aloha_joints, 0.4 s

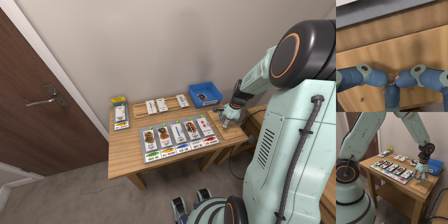R joints 33 22 112 8 38 7, 361 -243 24, 0 0 -100, 70 -71 0, 8, tips 0 -15 132, 11 7 132, -7 5 132. Torso joints 240. Base. Head -16 50. Camera 48 189 621, 62 -18 -77, -28 -96 0
[0.568, 0.388, 1.956, 0.140, 0.662, 0.117, 0.05, 0.000, -0.015, 0.132, 0.011, 0.007, 0.132, -0.007, 0.005, 0.132, 0.240, 0.000, 0.000, 0.000, -0.279, 0.872]

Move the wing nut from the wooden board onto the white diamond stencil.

[0.567, 0.359, 1.956, 0.134, 0.692, 0.108, 0.00, 0.000, -0.012, 0.131, 0.008, 0.004, 0.131, -0.007, 0.004, 0.131, 0.240, 0.000, 0.000, 0.000, -0.281, 0.870]
